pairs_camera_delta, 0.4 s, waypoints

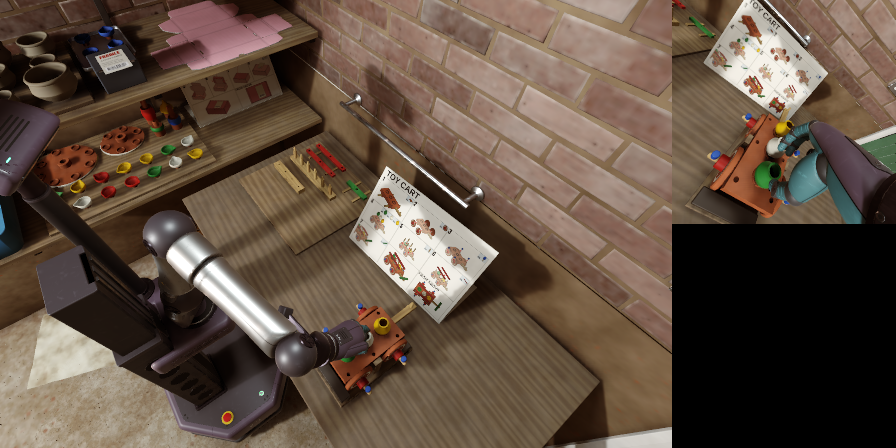R 27 290 850, 8 58 81, 80 -52 29, 42, tips 15 18 125, 24 75 125, 6 76 125, -10 41 65, -22 40 59. Base. Camera 1865, -1 -59 -81

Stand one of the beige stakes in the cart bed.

position x=-14 y=-126 z=+102 rotation rx=+0.0 ry=-0.9 rz=+0.7 grip=+1 thumb thumb_x=+0 thumb_y=+0 thumb_z=+0 index index_x=+0 index_y=+1 index_z=+0 ring ring_x=+0 ring_y=-1 ring_z=+1 little little_x=+1 little_y=-1 little_z=+1 | base forward=+0 left=+0 turn_left=+0.0
